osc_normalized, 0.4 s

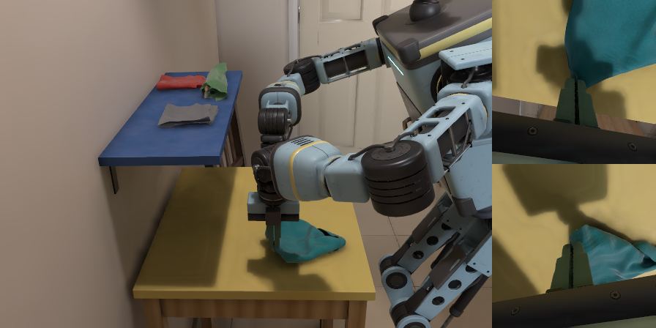R 460 80 70, 0 26 -97, -100 -5 -1, 2. L 459 277 74, 1 -7 -100, -100 1 -1, 2. Base. Camera 435 1187 715, 8 -90 -44, -100 -6 -5

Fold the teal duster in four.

[-0.018, -0.200, 0.276, -0.008, -0.036, -0.036, 0.95, -0.019, -0.153, 0.251, 0.014, -0.028, 0.026, 0.95, 0.000, 0.000, 0.000]
